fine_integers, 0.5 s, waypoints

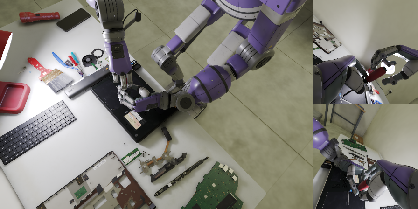R 429 -15 156, 3 1 -100, 44 90 2, 37, tips 14 21 124, 24 72 125, 6 73 125, -10 40 65. L 439 -14 107, 21 -98 -2, -98 -21 -5, 10, tips 16 -30 125, 21 -54 126, 4 -55 125, -10 -35 99. Base. Camera 655 340 788, -35 -30 -89, -76 65 8
42893,-1491,15638,7074,30343,268,3697,1450,2053,12417,2410,7231,12541,591,7268,12495,-983,4006,6532,43868,-1435,10676,13593,-11528,13888,960,1564,-2984,12486,2116,-5414,12591,392,-5473,12531,-962,-3459,9916,0,0,0

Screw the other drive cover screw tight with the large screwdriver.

43135,-1560,15803,-9527,29529,229,3704,1458,2043,12419,2408,7336,12539,591,7275,12492,-982,4015,6568,43864,-1420,10670,13588,-11511,13897,922,1549,-2989,12482,2116,-5433,12550,394,-5480,12530,-963,-3482,9850,-1,19,0
